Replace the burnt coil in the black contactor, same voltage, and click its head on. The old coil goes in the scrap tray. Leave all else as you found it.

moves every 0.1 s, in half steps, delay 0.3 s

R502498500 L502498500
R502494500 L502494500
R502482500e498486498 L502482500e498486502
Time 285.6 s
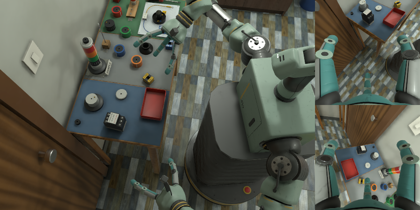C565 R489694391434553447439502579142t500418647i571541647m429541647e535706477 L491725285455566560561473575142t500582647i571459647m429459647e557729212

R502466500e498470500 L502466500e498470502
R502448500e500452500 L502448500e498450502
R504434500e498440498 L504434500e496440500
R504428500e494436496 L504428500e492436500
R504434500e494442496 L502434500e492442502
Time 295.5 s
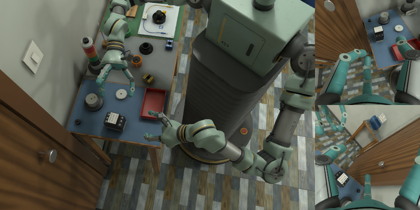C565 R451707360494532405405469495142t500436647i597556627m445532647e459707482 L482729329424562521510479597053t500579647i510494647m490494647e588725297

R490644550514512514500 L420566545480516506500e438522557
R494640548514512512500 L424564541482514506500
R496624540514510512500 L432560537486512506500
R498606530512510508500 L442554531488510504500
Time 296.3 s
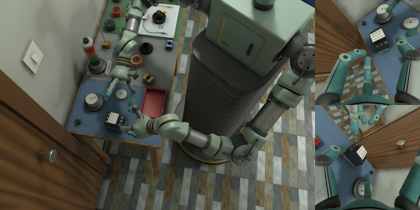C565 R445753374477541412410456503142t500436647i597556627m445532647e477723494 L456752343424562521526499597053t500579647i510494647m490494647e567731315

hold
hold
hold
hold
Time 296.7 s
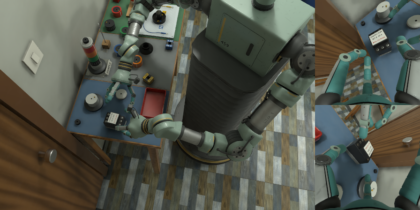C565 R445759374476542412411455503142t500436647i597556627m445532647e479726493 L452755344424562521526500596053t500579647i510494647m490494647e565731318

hold
L504496498
R504496498
L504496498
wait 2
R502496500
hold
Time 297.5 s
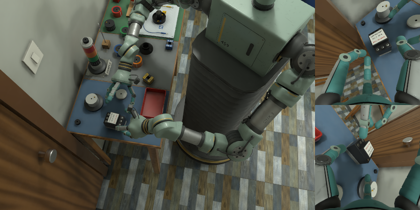C565 R445758373476542412411455503142t500436647i597556627m445532647e479726493 L452755344424562521526500596053t500579647i510494647m490494647e565731317

R502498498 L502500500
R500508484 L492510504
R496520468 L480524508
R490536450 L466542514
R485546438502500500500 L458554516
R485548438 L458556518500500502500
R488544444 L462550516
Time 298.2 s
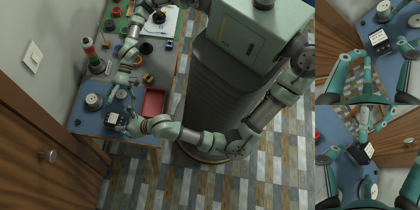C565 R444761370476542412411455503142t500436647i597556627m445532647e478729488 L450758345424562521526500596053t500579647i510494647m490494647e563732320

R492536456 L470540514
R494530466 L478532512
R496522476 L484524512
R498518482 L490520508
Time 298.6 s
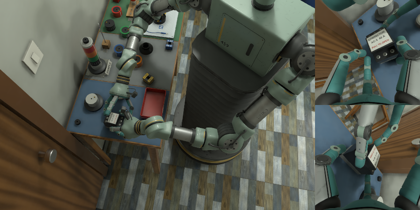C565 R442769360476542413411455502142t500436647i597556627m445532647e477735478 L443767347424562521526500596053t500579647i510494647m490494647e558733327

R500510490 L494510506t500505499
Lt500502500
Lt500499500
hold
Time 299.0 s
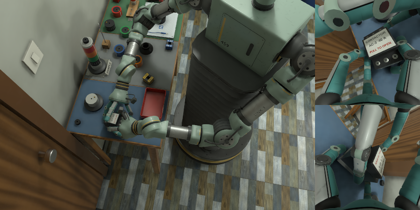C565 R441773357476542413411455502142t500436647i597556627m445532647e477737474 L440771349424561521526500596054t500580646i510494647m490494647e555733330

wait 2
L504498506t500484500i496503500m504503500
L506498512t500483500
L508498514t500491500i495503500m505503500
L508496510t500493500i498501499m502501499
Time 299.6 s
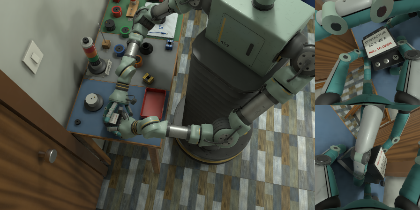C565 R441773357476542413411455502142t500436647i597556627m445532647e477737474 L440772349424561521526500596052t500579646i510494647m490494647e555733330

Lt500480500i483509488m517509488
L506496506t500460494i466520465m534520465
Lt500445485i457525440m543525441
Lt500446484m542526441
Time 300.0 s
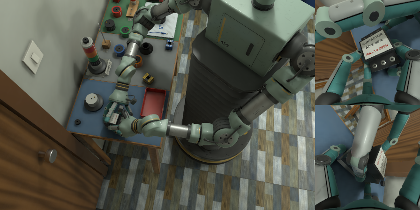C565 R441773357476542413411455502142t500436647i597556627m445532647e477737474 L440772351424561520526500597037t500564647i507496647m493496647e556734331

Lt500445483i456527440m543527440
hold
Rt500517499m517490500
Rm525485501
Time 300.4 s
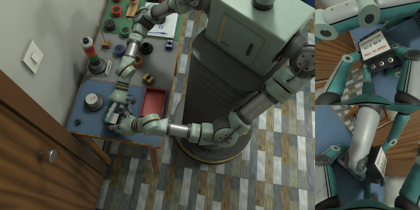C565 R440773357476542413411455502142t500436647i597556627m445532647e477737474 L440772351424561520526500597032t500558646i505495646m496495646e556734331

Rt500514499m523486501
Rt500509499m527482495
Rt500517497m526481494 L504496500500502500500
Rt500521497 L504496500
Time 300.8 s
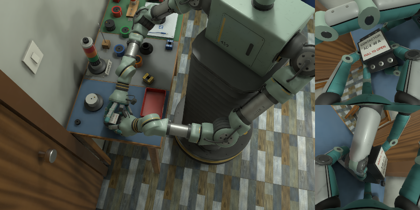C565 R441774357476543413411455503131t500444647i597556627m456528649e477737474 L440772351424561520526500597032t500557646i505494646m496494646e556734331

Rt500526496
R504494498t500530495
Rt500534494
Rt500537493
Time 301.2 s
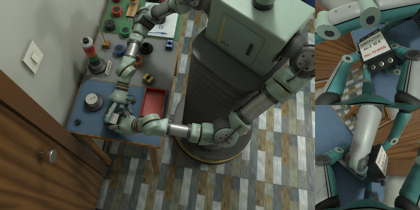C565 R441774357476543413411455503129t500445646i597556627m458529648e478737474 L440772351424561520526500597032t500557646i505494646m495494646e556734331

Lt500447483
Lm543528440
hold
hold
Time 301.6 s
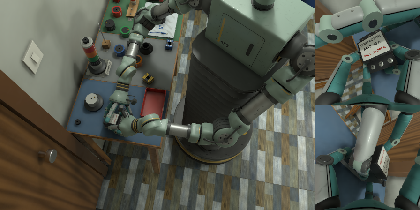C565 R441774357476543413410456503128t500451648i597556627m458534648e478737474 L440772351423561520526501597032t500557646i505494646m496494646e556734331

R500490500 L508494502
L508490502e498500502
R502490500 L508486502
R504492500 L508480502
R506496502 L506476502
R506498502 L506472502
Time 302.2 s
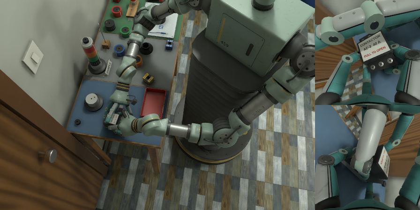C565 R441774357476543413410455502127t500451648i597556627m459535648e478737474 L440771351424561520526501597032t500557646i505494646m496494646e556734331

R506502502 L506466502
R506506502 L504462504
L504458504m544529439
R504512504 L504458504
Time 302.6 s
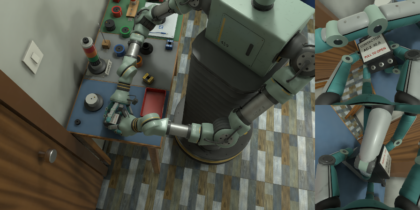C565 R442773357476542412411455503126t500454648i597556627m461539647e479738475 L441770351424562520526501597032t500557646i504494646m495494646e556734331

hold
L504472502
hold
hold
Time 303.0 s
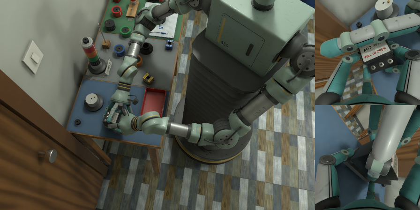C565 R442775357476542413411455503126t500457647i597556627m460541647e479738475 L440765351424561520526501596032t500557646i504494646m495494646e555732329

hold
hold
hold
Rt500501500m502494501
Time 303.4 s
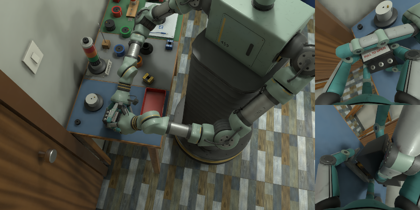C565 R442775357476542413411455502126t500457647i597556627m459541647e479738475 L441764351424562521527500596032t500557646i504494646m495494646e555732329

Rt500492501m487508499
Rt500489501m484510498
Rt500488501m484512497
Rt500493500m495497500
Rt500493499m502489501
